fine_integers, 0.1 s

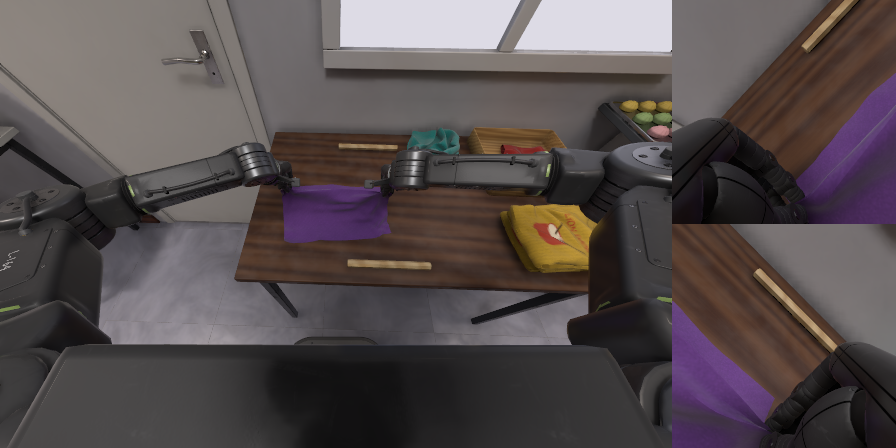R 534 -134 850, 1 0 -100, 100 -1 1, 0, tips 12 30 104, 16 43 105, 3 43 105, -10 39 103, -24 40 92. L 549 140 846, 0 0 -100, -99 12 0, 0, tips 14 -34 104, 18 -45 106, 3 -44 104, -11 -40 103, -23 -41 92. Base. Head 0 58. Camera 123 0 1335, 53 0 -85, 0 -100 0
53413,-13354,85015,22228,22090,87,0,1216,3041,10430,1552,4254,10544,325,4258,10538,-1042,3867,10264,-2358,4009,9202,54947,13955,84591,-20750,23501,9,0,1368,-3370,10350,1771,-4540,10553,294,-4397,10398,-1084,-3953,10260,-2271,-4114,9164,0,0,0,17,10109

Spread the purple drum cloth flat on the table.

53500,-13436,88248,22417,22084,74,0,1508,4994,9666,1645,2976,10053,370,3689,10217,-1039,3941,10258,-2354,4005,9201,54933,13961,87419,-20488,23826,108,25,1486,-4986,9631,1688,-3518,10082,330,-4076,10247,-1084,-3993,10261,-2278,-4154,9164,3,-7,0,30,10097
